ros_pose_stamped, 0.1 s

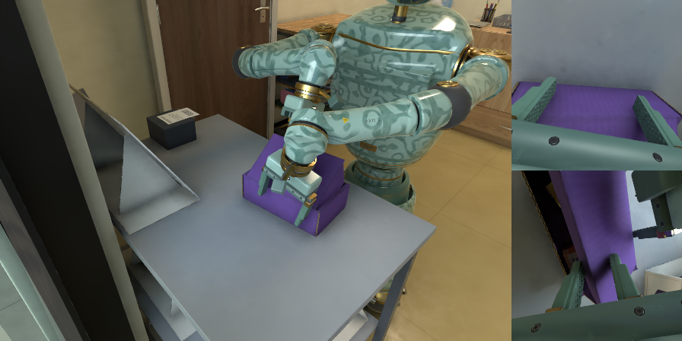R 564 -29 129, 39 1 -92, 92 1 39, 33. L 672 25 51, -1 -26 -96, 1 -96 26, 100. Base. Camera 1149 375 534, -62 -55 -55, -67 75 0
right_pose: {position: {x: 0.5641, y: -0.0288, z: 0.1293}, orientation: {x: 0.687, y: 0.698, z: 0.144, w: 0.140}}
right_gripper: {position: 0.0335}
left_pose: {position: {x: 0.6717, y: 0.0248, z: 0.0512}, orientation: {x: 0.991, y: 0.005, z: -0.003, w: 0.133}}
left_gripper: {position: 0.0996}
base: {forward: 0.0000, left: 0.0000, turn_left: 0.000}

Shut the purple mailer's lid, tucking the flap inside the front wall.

right_pose: {position: {x: 0.5618, y: -0.0290, z: 0.1232}, orientation: {x: 0.684, y: 0.696, z: 0.158, w: 0.154}}
left_pose: {position: {x: 0.6710, y: 0.0249, z: 0.0507}, orientation: {x: 0.991, y: 0.002, z: -0.005, w: 0.133}}
base: {forward: 0.0002, left: 0.0001, turn_left: 0.001}
